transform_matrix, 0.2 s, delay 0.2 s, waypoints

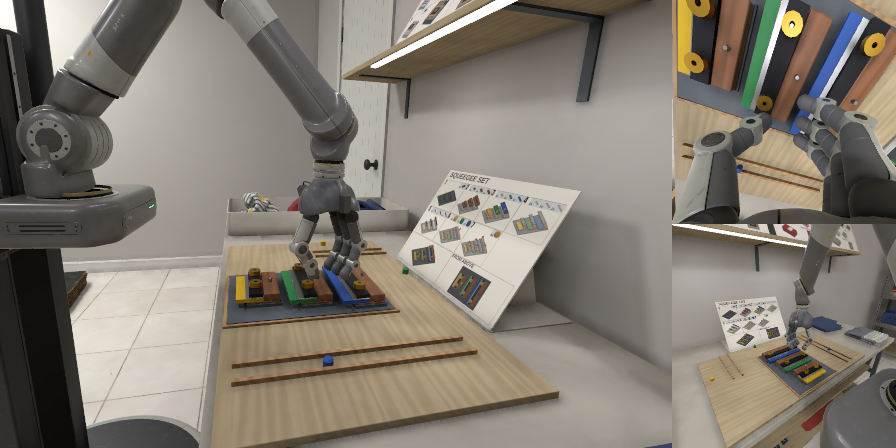R 546 -103 93, 0 1 -100, 91 41 0, 31, tips 0 -29 176, 30 26 178, 0 26 178, -30 26 178. Base. Camera 449 -776 341, 16 96 -23, 99 -16 4
matrix: -0.413 0.911 -0.001 0.546 0.911 0.413 0.007 -0.103 0.006 0.002 -1.000 0.093; gripper: 0.031; thumb: 0.000 -0.029 0.176; index: 0.030 0.026 0.178; middle: 0.000 0.026 0.178; ring: -0.030 0.026 0.178
base: 0.000 0.000 0.000

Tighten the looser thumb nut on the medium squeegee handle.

matrix: -0.961 0.276 -0.004 0.534 0.276 0.961 0.002 -0.102 0.004 0.000 -1.000 0.094; gripper: 0.032; thumb: 0.000 -0.028 0.176; middle: 0.000 0.027 0.178
base: 0.000 0.000 0.001
